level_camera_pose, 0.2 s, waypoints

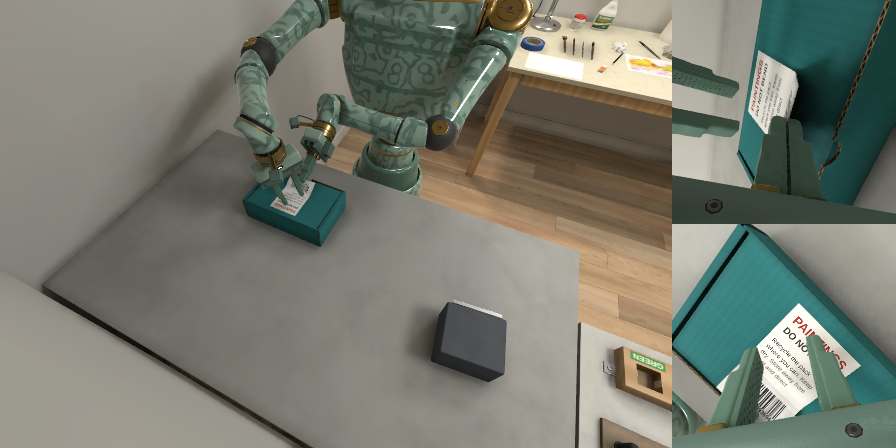R -110 595 535, 24 97 -5, -85 19 -49, 36. L -87 614 615, -38 50 -78, 22 87 45, 0. Base. Camera 707, 0 80 60, 100 0 0
R473649384524597495415519451036 L478654404462550422522587545000 B500500500

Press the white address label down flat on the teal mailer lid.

R473654383525597495415519451036 L478654404462550422523586545000
